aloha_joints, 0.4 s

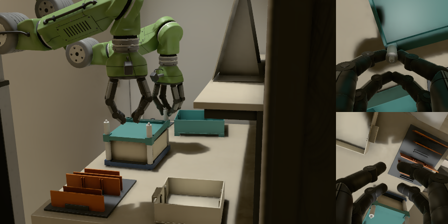R joints 2 -17 75 50 127 139 -79, 496 -213 213, 0 0 -100, -92 -40 0, 14, tips 18 -15 147, 18 15 147, -18 15 146, -18 -15 147. L joints -5 8 15 86 125 141 109, 504 157 132, 0 0 -100, -93 36 0, 9, tips 19 12 145, 18 -13 146, -18 -4 145, -18 5 145. Torso joints 818. Base. Camera 795 -1053 447, -23 94 -25, 97 23 -2
[-0.095, 0.147, 0.255, 1.509, 2.183, 2.465, 1.905, 0.07, 0.019, 0.012, 0.145, 0.018, -0.013, 0.146, -0.018, -0.004, 0.145, -0.018, 0.005, 0.145, 0.036, -0.297, 1.307, 0.879, 2.216, 2.421, -1.373, 0.11, 0.018, -0.015, 0.147, 0.018, 0.015, 0.147, -0.018, 0.015, 0.146, -0.018, -0.015, 0.147, 0.818, 0.000, 0.000, 0.000]

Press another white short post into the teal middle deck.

[-0.094, 0.151, 0.244, 1.506, 2.201, 2.443, 1.921, 0.03, 0.019, 0.013, 0.146, 0.018, -0.014, 0.146, -0.018, -0.005, 0.145, -0.018, 0.007, 0.145, 0.019, -0.505, 1.360, 1.037, 2.238, 2.372, -1.440, 0.12, 0.018, -0.015, 0.147, 0.018, 0.016, 0.147, -0.018, 0.015, 0.147, -0.018, -0.016, 0.147, 0.818, 0.000, 0.000, 0.000]
